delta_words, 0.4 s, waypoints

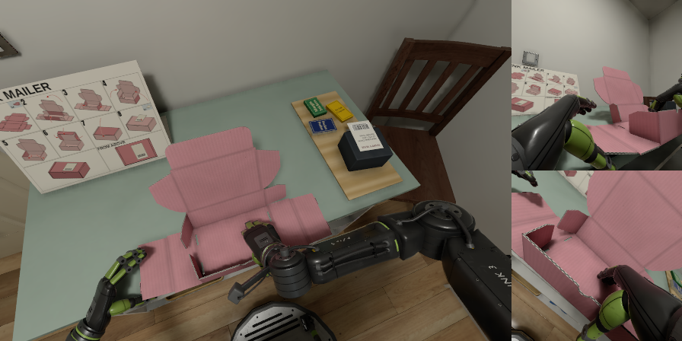R 1 650 117, 0 100 -6, -47 6 88, 96, tips 16 -15 122, 21 106 124, 4 106 126, -13 107 122, -28 104 102. L -272 634 54, 71 43 55, 16 66 -73, 96, tips 14 13 123, 21 -106 124, 4 -106 125, -12 -107 122, -28 -104 102. Base. Camera 1471, 0 87 49, 100 0 0

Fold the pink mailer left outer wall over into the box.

R right 2 down 11 near 1 tipnear 3 tipright 1t499503501i500500500m502503501r500500500l500500500 L right 32 up 63 away 14 tipnear 3 cw 7 tipleft 3t501499500i500501500r500500500l500500500 B500500500
